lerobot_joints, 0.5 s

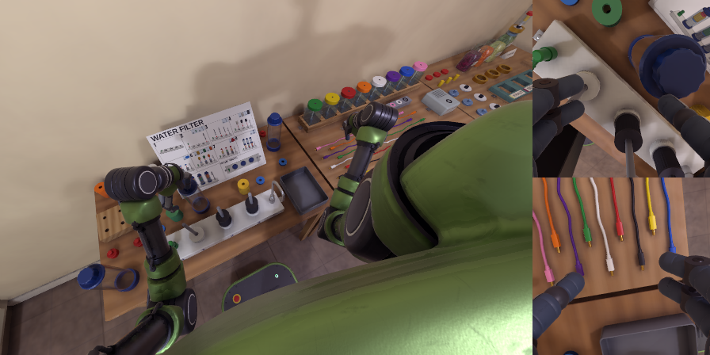R joints 49 11 119 17 -93 138, 401 -582 193, -5 -24 -97, -100 9 3, 61, tips 0 -39 145, 12 38 146, -12 38 146. L joints -16 7 133 17 -102 151, 469 93 229, 9 9 -99, 63 -78 -1, 60, tips 0 39 145, 12 -38 146, -12 -38 146. Torso joints 661. Base. Camera 92 -32 830, 45 -23 -87, -45 -89 0
{"right_j1.pos": 49.1, "right_j2.pos": 11.3, "right_j3.pos": 118.7, "right_j4.pos": 17.3, "right_j5.pos": -92.6, "right_j6.pos": 137.6, "right_grip.pos": 48, "right_thumb_x.pos": 0.0, "right_thumb_y.pos": -39.4, "right_thumb_z.pos": 145.2, "right_index_x.pos": 11.5, "right_index_y.pos": 38.4, "right_index_z.pos": 146.2, "right_middle_x.pos": -11.5, "right_middle_y.pos": 38.2, "right_middle_z.pos": 146.4, "left_j1.pos": -15.6, "left_j2.pos": 7.0, "left_j3.pos": 132.5, "left_j4.pos": 17.4, "left_j5.pos": -101.9, "left_j6.pos": 151.2, "left_grip.pos": 48, "left_thumb_x.pos": 0.0, "left_thumb_y.pos": 39.2, "left_thumb_z.pos": 145.5, "left_index_x.pos": 11.5, "left_index_y.pos": -38.1, "left_index_z.pos": 146.2, "left_middle_x.pos": -11.5, "left_middle_y.pos": -37.9, "left_middle_z.pos": 146.0, "t1.pos": 660.7, "forward.pos": 0.0, "left.pos": 0.0, "turn_left.pos": 0.0}

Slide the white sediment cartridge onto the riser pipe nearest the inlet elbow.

{"right_j1.pos": 49.0, "right_j2.pos": 11.3, "right_j3.pos": 118.6, "right_j4.pos": 17.2, "right_j5.pos": -92.6, "right_j6.pos": 137.6, "right_grip.pos": 48, "right_thumb_x.pos": 0.0, "right_thumb_y.pos": -39.7, "right_thumb_z.pos": 145.2, "right_index_x.pos": 11.5, "right_index_y.pos": 38.8, "right_index_z.pos": 146.3, "right_middle_x.pos": -11.5, "right_middle_y.pos": 38.6, "right_middle_z.pos": 146.4, "left_j1.pos": 0.0, "left_j2.pos": 18.2, "left_j3.pos": 110.6, "left_j4.pos": 26.5, "left_j5.pos": -94.1, "left_j6.pos": 141.6, "left_grip.pos": 48, "left_thumb_x.pos": 0.0, "left_thumb_y.pos": 39.6, "left_thumb_z.pos": 145.6, "left_index_x.pos": 11.5, "left_index_y.pos": -38.2, "left_index_z.pos": 146.2, "left_middle_x.pos": -11.5, "left_middle_y.pos": -38.7, "left_middle_z.pos": 146.1, "t1.pos": 660.5, "forward.pos": 0.0, "left.pos": 0.0, "turn_left.pos": 0.0}
